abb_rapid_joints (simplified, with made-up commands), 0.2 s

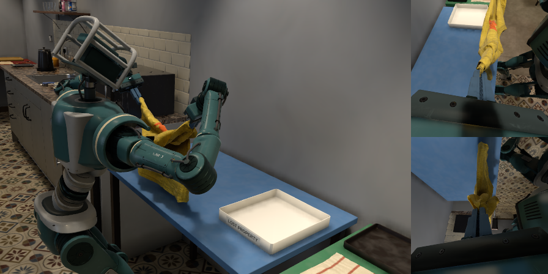R joints 87 85 -47 124 137 -83 -44, 306 -227 1160, 15 68 -72, -98 -2 -22, 3. L joints 105 80 -67 126 -46 77 -40, 320 193 1155, 15 -68 -72, -98 1 -21, 3. Torso joints 354. Base. Camera -413 -1198 1507, 59 74 -31, 79 -61 5
T_ROB_R: MoveAbsJ [87.5,85.1,-47.1,124.3,136.7,-83.2,-44.3], v10, fine, tool0;
T_ROB_R: g_MoveTo 2.8;
T_ROB_L: MoveAbsJ [105.1,80.3,-67.4,125.7,-46.1,77.1,-40.2], v10, fine, tool0;
T_ROB_L: g_MoveTo 2.7;
Set_torso [354.3];
Set_base [0.0,0.0,0.0];

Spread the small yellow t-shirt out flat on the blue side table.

T_ROB_R: MoveAbsJ [87.4,87.9,-45.7,123.3,142.7,-81.1,-47.2], v150, fine, tool0;
T_ROB_L: MoveAbsJ [105.1,83.7,-65.1,125.7,-39.8,75.3,-43.0], v150, fine, tool0;
T_ROB_L: g_MoveTo 1.4;
